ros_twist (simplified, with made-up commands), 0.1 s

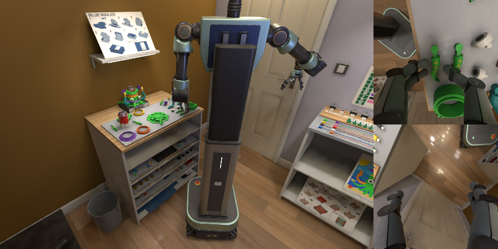R 424 -592 1078, 0 0 -100, 0 100 0, 126, tips 0 -75 146, 12 74 147, -12 74 147. L 320 253 899, 0 0 -100, 76 66 0, 28, tips 0 23 145, 12 -23 146, -12 -22 146. Base. Camera -1016 177 1625, 84 3 -54, 5 -100 1

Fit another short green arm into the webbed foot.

right_twist: {linear: {x: 0.000, y: 0.000, z: 0.000}, angular: {x: 0.00, y: 0.00, z: 0.00}}
right_gripper: {position: 0.126}
right_thumb: {thumb_x: 0.000, thumb_y: 0.000, thumb_z: 0.000}
right_index: {index_x: 0.000, index_y: 0.000, index_z: 0.000}
right_middle: {middle_x: 0.000, middle_y: 0.000, middle_z: 0.000}
left_twist: {linear: {x: 0.001, y: 0.000, z: -0.026}, angular: {x: 0.00, y: 0.00, z: 0.00}}
left_gripper: {position: 0.030}
left_thumb: {thumb_x: 0.000, thumb_y: 0.000, thumb_z: 0.000}
left_index: {index_x: 0.000, index_y: 0.000, index_z: 0.000}
left_middle: {middle_x: 0.000, middle_y: 0.000, middle_z: 0.000}
cmd_vel: {linear: {x: 0.000, y: 0.000}, angular: {z: 0.00}}
